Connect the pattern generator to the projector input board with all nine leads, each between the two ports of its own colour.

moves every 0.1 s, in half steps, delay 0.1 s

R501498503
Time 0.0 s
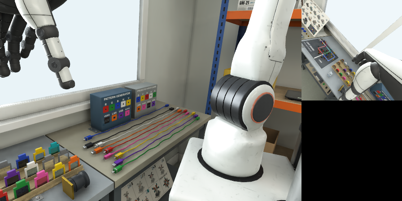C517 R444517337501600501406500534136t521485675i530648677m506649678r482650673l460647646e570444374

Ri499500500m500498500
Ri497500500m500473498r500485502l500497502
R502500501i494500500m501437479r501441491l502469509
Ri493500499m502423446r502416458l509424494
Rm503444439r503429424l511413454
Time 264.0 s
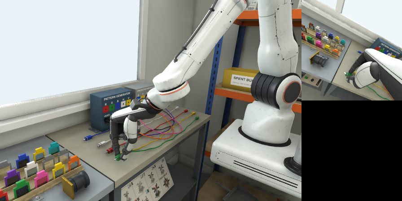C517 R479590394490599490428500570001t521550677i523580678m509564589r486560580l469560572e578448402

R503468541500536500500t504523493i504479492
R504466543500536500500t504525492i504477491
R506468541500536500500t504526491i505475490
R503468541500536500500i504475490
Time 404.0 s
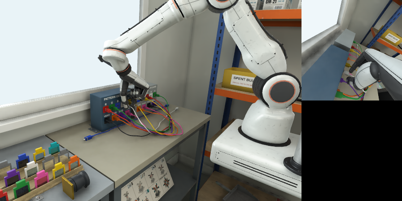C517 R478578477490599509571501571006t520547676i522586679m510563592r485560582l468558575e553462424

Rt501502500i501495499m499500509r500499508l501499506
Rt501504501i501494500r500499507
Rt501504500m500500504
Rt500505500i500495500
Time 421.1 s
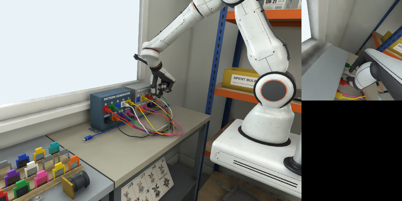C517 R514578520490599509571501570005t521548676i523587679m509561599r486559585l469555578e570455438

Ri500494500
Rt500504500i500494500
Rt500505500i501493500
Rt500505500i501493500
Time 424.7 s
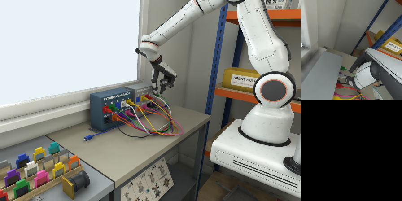C517 R517568519491599511579501562006t522546677i522586678m509562605r486558591l469555584e573453436

R559518566504486504500
R540536578504486504500
R525548583506488503500
R520552586506488503500
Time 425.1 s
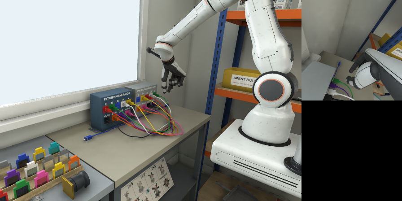C517 R529571532486598511572502570005t521548677i522585678m509562605r486557594l470556585e580451438

R518552584507488504500
R520550580507488504500
R523544569506490503500
R522536556506494503500
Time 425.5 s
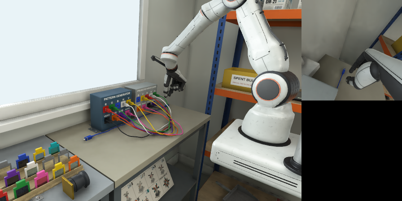C517 R533583550482598512565502576005t521548677i522585678m509562605r486557594l470556585e577457449

R517524539
R509516524504498502500
R504506510
R501502501
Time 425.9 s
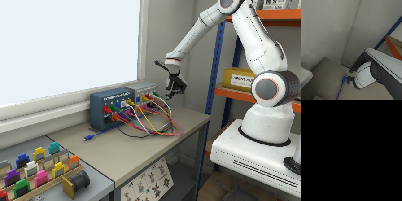C517 R536589560480597513562502579005t521548677i522585678m509562605r486557594l470556585e577461456

hold
hold
hold
R491504505499498496500
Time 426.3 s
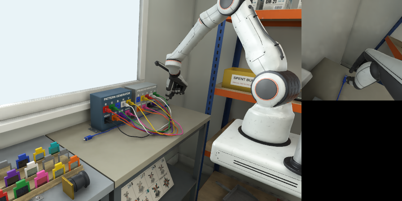C517 R537590560480597513562502579005t521548677i522585678m509562605r486557594l470556585e577461456

R478510512496494493500
R468518519492492491500
R467522520493492490500
R475526515496494493500
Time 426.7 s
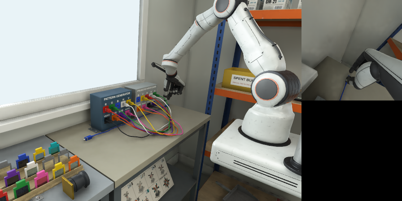C517 R532592563485598509559502581005t521548677i522585678m509562605r486557594l470556585e573465460

R488528505497498497500
R499528499
R507524493500502500500
R520514484501506501500
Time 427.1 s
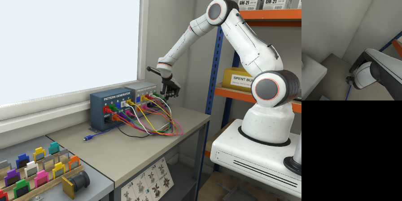C517 R529599565488599506557502582005t521548677i522585678m509562605r486557594l470556585e569470464

R531502477501512501500
R536496474500514500500
R536498472500514500500
R538500470500512500500
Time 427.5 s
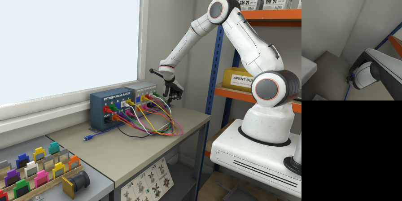C517 R535600561488599507563502578005t521548677i522585678m509562605r486557594l470556585e570468463

R536498474499512499500
R531498477499512499500
R522498482500508500500
R513500491500504500500
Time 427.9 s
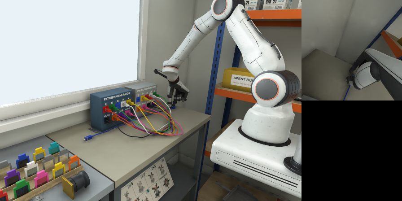C517 R543600554489599509570502571005t521548677i522585678m509562605r486557594l470556585e573465460

R506500497
hold
hold
R499494501
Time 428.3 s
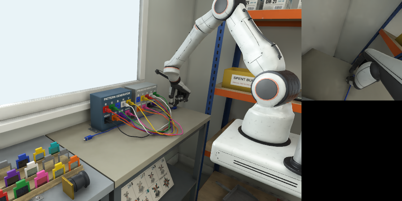C517 R544601554489599509571502570005t521548677i522585678m509562605r486557594l470556585e573465460

R497490503
R497478503
R499466499
R500458497500504500500
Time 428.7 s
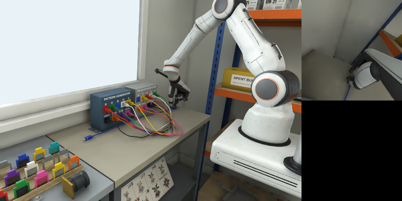C517 R543599555489599509571502570005t521548677i522585678m509562605r486557594l470556585e573464459

R502460496499508499500
R500474494500518500500
R500490492500526500500
R500500489500532500500
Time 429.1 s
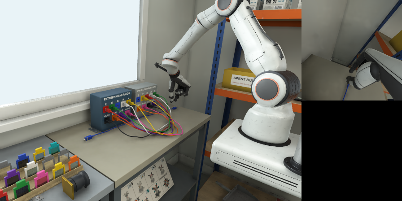C517 R543591554490599510578501563005t521548677i522585678m509562605r486557594l470556585e574463457

R500500489500536500500
R500500489499536499500
R500498489499538499500
R500498489500536500500
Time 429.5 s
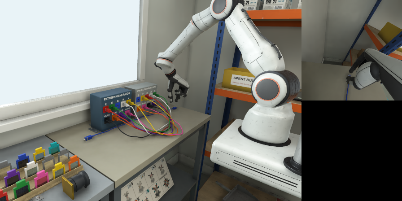C517 R543591552493599512591501542005t521548677i522585678m509562605r486557594l470556585e570466459

R502498490500536500500
R502498490499536501500
R502498490499536501500
R502498490500536500500
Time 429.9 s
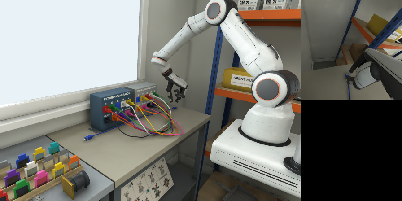C517 R544590550497599514599501515005t521548677i522585678m509562605r486557594l470556585e567470462

R500498489500538500500
R500498489499538499500
R502500490497536500500
R502500490499536501500
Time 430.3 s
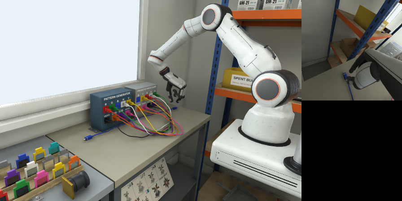C517 R544590548502599514599500486005t521548677i522585678m509562605r486557594l470556585e564476466

R502498490500536500500
R502498490500536500500
R500498492500536500500
R503498492499536501500
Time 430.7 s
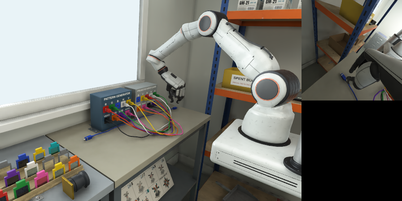C517 R544590546506599513590500456005t521548677i522585678m509562605r486557594l470556585e563483472

R502498490499534501500
R502498490500532500500
R502498493500526500500
R502498496500518500500
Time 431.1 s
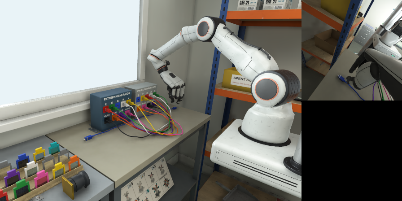C517 R544590544509599511577500436005t521548677i522585678m509562605r486557594l470556585e563486475

R502498496499512501500
hold
R501498499501502501500
hold
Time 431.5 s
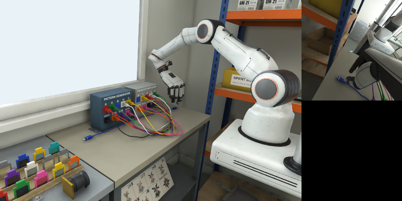C517 R544590543510599510570500429005t521548677i522585678m509562605r486557594l470556585e564488477

hold
R503506509500502500500t500498500i500502500
R502514520500504500500
R502522526500506500500
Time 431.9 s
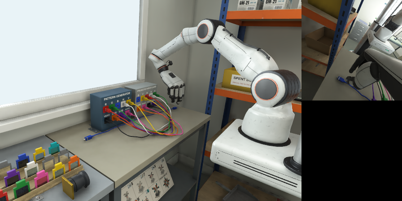C517 R544591545510599510569501428006t521547677i522586678m509562605r486557594l470556585e564491478

R502528526500506500500
R502532517
R501532507
R500522500501500501500
